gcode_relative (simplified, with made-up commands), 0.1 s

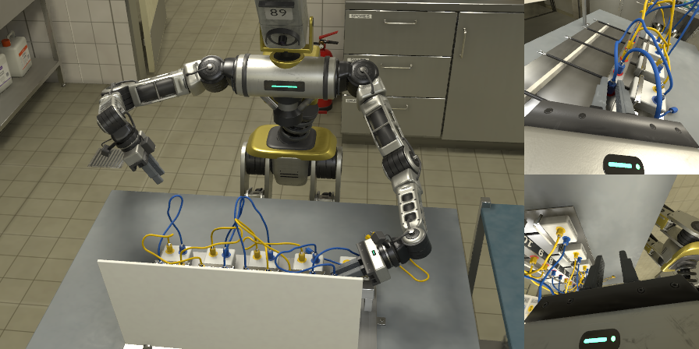R 378 -320 201, -9 47 -88, -98 -18 1, 28. L 621 186 103, 24 -89 -38, -97 -26 -1, 15. Base. Camera 1820 221 1240, -81 -14 -57, -15 99 -4

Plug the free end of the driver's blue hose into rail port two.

T2 G91 G1 X0.0 Y0.0 Z0.5 A0.0 B0.0 C0.0 S30.4
